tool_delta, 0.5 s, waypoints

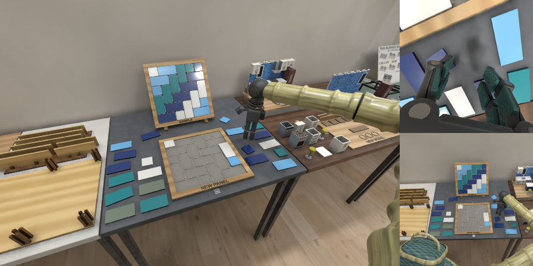R 246 558 696, 0 100 0, 33 0 94, 56. Base. Camera 626, 0 63 78, 100 0 0

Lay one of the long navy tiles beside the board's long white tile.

R445570516499500441500
